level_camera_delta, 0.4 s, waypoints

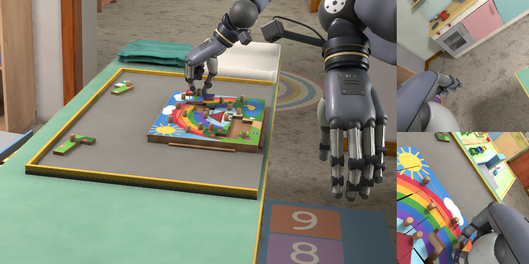R 29 517 1616, 0 99 11, -98 3 -18, 1, tips 15 35 124, 16 59 126, 6 44 70, -10 41 63, -22 39 57. L 200 364 807, 0 100 0, -2 0 100, 96, tips 15 12 123, 21 -106 124, 4 -106 125, -13 -107 122, -28 -104 102. Base. Camera 595, 2 37 93, 100 -5 0

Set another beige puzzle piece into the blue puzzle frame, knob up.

R501505500490502505499t500502499i500498499m500500500r500500499l500500500 L500500500
